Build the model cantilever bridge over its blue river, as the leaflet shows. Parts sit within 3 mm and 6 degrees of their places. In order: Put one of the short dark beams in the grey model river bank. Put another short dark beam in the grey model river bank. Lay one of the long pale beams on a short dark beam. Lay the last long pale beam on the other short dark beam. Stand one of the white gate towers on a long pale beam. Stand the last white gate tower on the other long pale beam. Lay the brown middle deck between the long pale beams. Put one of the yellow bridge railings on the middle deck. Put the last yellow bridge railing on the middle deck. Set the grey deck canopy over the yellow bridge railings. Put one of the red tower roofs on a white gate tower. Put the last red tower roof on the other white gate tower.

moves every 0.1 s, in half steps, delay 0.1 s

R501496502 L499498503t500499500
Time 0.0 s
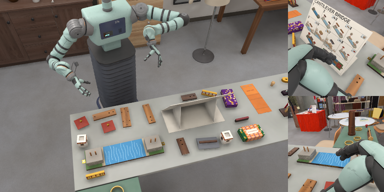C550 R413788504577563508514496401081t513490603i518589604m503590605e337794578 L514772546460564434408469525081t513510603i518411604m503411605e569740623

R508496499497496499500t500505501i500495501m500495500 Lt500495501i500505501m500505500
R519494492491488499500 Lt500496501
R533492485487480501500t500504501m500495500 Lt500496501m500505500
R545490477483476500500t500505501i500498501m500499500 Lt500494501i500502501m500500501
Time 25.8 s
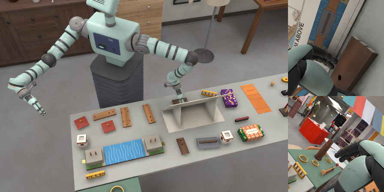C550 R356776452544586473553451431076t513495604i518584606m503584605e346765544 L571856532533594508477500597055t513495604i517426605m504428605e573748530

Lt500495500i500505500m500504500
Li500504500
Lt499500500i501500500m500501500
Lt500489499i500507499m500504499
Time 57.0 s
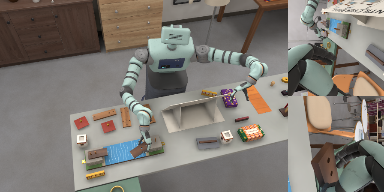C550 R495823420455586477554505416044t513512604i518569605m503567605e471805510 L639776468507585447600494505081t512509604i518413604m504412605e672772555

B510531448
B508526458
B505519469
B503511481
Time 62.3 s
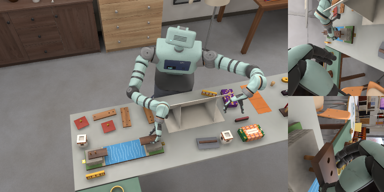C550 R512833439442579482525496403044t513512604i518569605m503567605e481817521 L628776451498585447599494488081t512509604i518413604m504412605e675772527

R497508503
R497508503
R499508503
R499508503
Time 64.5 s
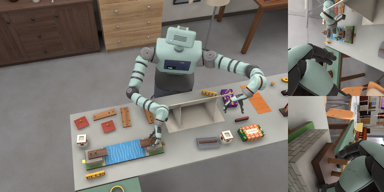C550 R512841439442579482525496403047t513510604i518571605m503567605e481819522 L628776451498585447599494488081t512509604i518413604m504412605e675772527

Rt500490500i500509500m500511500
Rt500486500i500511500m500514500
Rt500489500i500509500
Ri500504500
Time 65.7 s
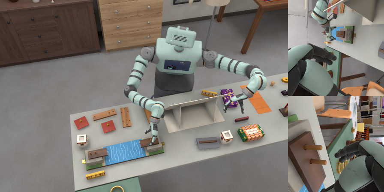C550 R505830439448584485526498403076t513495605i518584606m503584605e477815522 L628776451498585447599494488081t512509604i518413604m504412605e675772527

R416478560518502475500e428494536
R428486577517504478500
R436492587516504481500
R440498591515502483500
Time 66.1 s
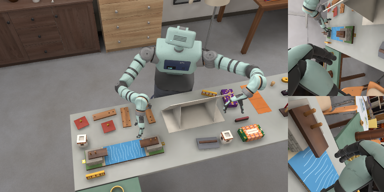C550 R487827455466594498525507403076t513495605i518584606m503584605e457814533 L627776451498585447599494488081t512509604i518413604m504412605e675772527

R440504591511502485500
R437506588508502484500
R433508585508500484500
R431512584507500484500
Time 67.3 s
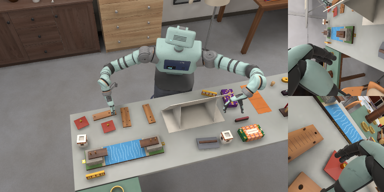C550 R442840502498600501533501406076t513495605i518584606m503584605e434825587 L627776451498585447599494488081t512509604i518413604m504412605e675772527

R471554518498500496500
R490536508
R500518504501500502500
hold
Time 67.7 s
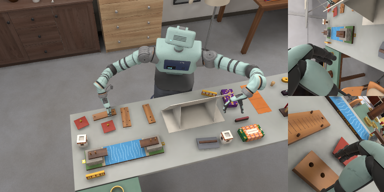C550 R437850505500600500534499406076t513495605i518584606m503584605e438833593 L627776451498585447599494488081t512509604i518413604m504412605e675772527

R503498501
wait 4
R503496501
hold
hold
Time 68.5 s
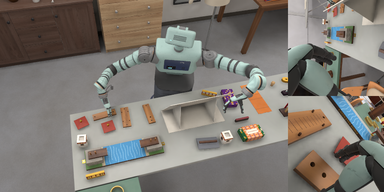C550 R438850505500600500534500406076t513495605i518584606m503584605e438833593 L627776451498585447599494488081t512509604i518413604m504412605e675772527

R501508502t500501500m500498500
R501520502t500507500i500494500m500493500
R501522502t500512500i500489500m500487500
R501518502t500511500i500489500m500488501
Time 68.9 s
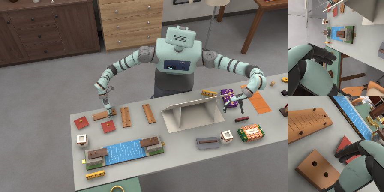C550 R438853505500600500534500406069t513499605i518580606m503580605e439836593 L627776451498585447599494488081t512509604i518413604m504412605e675772527

R501512502t500511499i500490499m500488500
R501506502t500504500i500491500m500495500
Rt500505500i500496500m500495500
Rt500505500i500498500m500498500
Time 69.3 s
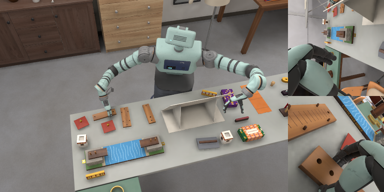C550 R438856505500600500534500406048t513508604i518568605m503569605e440837593 L627776451498585447599494488081t512509604i518413604m504412605e675772527

Rt501518498i500491499m501495499
Rt502529494i499483497m501491498
Rt502532492i499481496m501489497
Rt502532492i499479496m500487497
hold
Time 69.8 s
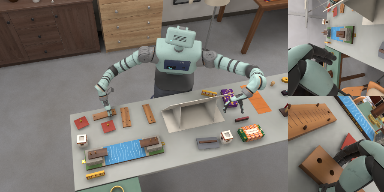C550 R438856505500600500534500406044t513511605i517567605m503568605e440837593 L627776451498585447599494488081t512509604i518413604m504412605e675772527

Rt502530492i500480496
Rt502528494i500483497m500489498
Rt502524495i500485498m500490498
R501494502t501520496i500488498m500492498
R501480502t501517497i500490498m500493498e499496492
R502460499t500516498i500490499m501493499e491484489
R513434490e479464480
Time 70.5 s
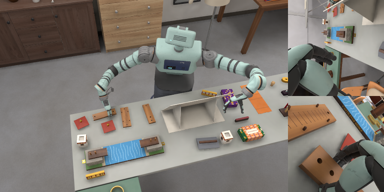C550 R438854505500600500534500406045t513510604i518567605m503568605e439835592 L627776451498585447599494488081t512509604i518413604m504412605e675772527

R527416481t501520497i500488499m500492499e472452468
R544420465499502503500t501524496i499486498m500491498
R558432451t502525495
R565442443498502501500
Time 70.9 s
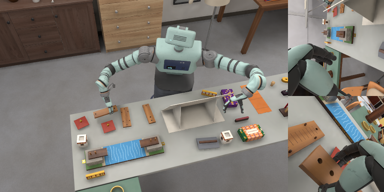C550 R443840500499600500533500406045t513510605i518567605m503568606e435827587 L627776451498585447599494488081t512509604i518413604m504412605e675772527

R571452441498504501500e503470423
R574458438e513478415
R575464435498502501500e520480412
R575470435498502501500t501523496i500486498e528486411
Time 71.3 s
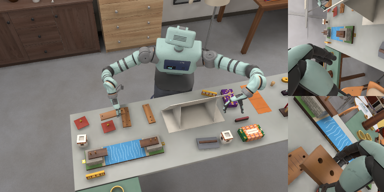C550 R460828484498600500531501405044t513510605i517567605m503568606e435817566 L627776451498585447599494488081t512509604i518413604m504412605e675772527

R579472433498502501500e537490410
R579476433497504503500e546492410
R579478433e553492414
R579480433498502501500t501522496i500487498e561494417
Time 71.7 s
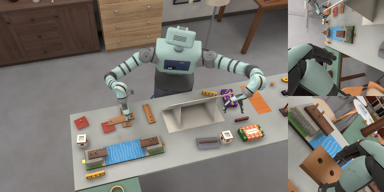C550 R475824471496600500529501404045t513510605i518567605m503568606e441815552 L627776451498585447599494488081t512509604i518413604m504412605e675772527

R579484433498502501500t501521496
R581488433496502502500i500488498
R581492433496502502500
R581498433497502503500
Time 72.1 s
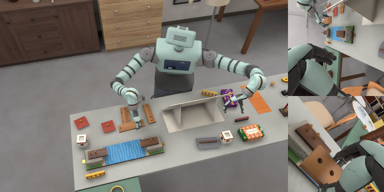C550 R491821456495600499527501404045t513510605i518567605m503568606e455812535 L627776451498585447599494488081t512509604i518413604m504412605e675772527

R579504435497502503500
R570514444t502522496i499487498
R554524458498502501500
R530528477
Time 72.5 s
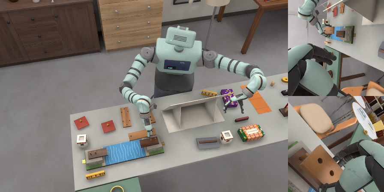C550 R508822442493600499525501403045t513510605i518567605m503568606e471809523 L628776451498585447599494488081t512509604i518413604m504412605e675772527

R509524494
hold
R500502504
hold
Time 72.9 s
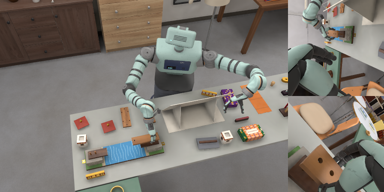C550 R512827438493600499524501403045t513510605i518567605m503567606e475811521 L627776451498585447599494488081t512509604i518413604m504412605e675772527

hold
hold
hold
R497496503
Rt501523496
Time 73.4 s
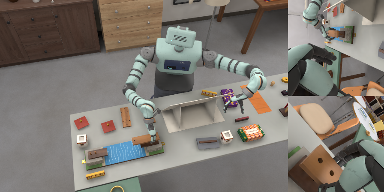C550 R512828438493600499525500403045t513510605i518567605m503567606e475811521 L628776451498585447599494488081t512509604i518413604m504412605e675772527

R497496503
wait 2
R499498503
R499502503
R499504503
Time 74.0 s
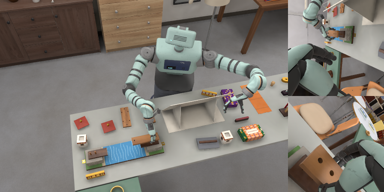C550 R511828438493600499525500403045t513510605i518567605m503567606e475811521 L628776451498585447599494488081t512509604i518413604m504412605e675772527

R499504503
R499504503501498502500
R499506503
R499508503
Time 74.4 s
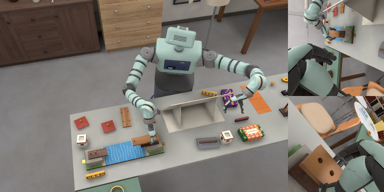C550 R511830438492600499525501403045t513510605i518567605m503567606e475812522 L628776451498585447599494488081t512509604i518413604m504412605e675772527

R498508505
R500506504
R499506503
R499508503
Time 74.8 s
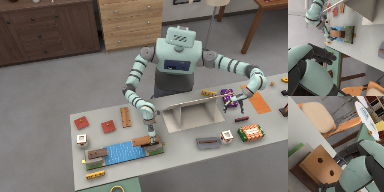C550 R511832438492600499525501403045t513510605i518567605m503567606e475813522 L628776451498585447599494488081t512509604i518413604m504412605e675772527

R499508503
R499508503
R499508503
R499508503
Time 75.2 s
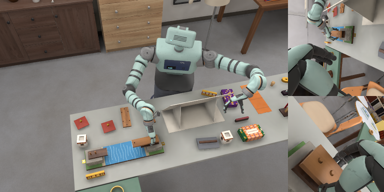C550 R511835438492600499525501403045t513510605i518567605m503567606e475815523 L628776451498585447599494488081t512509604i518413604m504412605e675772527

R499506503t500523496i500487498
R500506504
R500508504
R499506503
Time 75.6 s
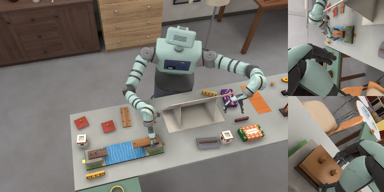C550 R511837439492600499525501403045t513510605i518567605m503568606e475816523 L628776451498585447599494488081t512509604i518413604m504412605e675772527

R499502503
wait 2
Rt501515498i500491499m500494499
Rt500504500i500498500m500499500
Rt500499500i500501500m500501500
Rt500499500i500502500m500501500
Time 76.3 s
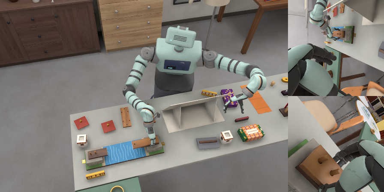C550 R512838438492600499525501403046t512509605i518568605m503568606e475816523 L628776451498585447599494488081t512509604i518413604m504412605e675772527

Rt500498500i500502500m500502500
Rt500498500i500502500m500503500
Rt500494500i500506500m500507500
Rt500490500i500511500m500511500
Rt500488499i500512500m500512499
Rt500492500
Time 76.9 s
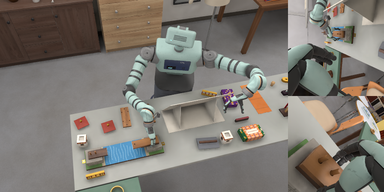C550 R511838438492600499525501403060t512503605i518575605m503576606e475816523 L628776451498585447599494488081t512509604i518413604m504412605e675772527

hold
hold
R499492503
R499478503
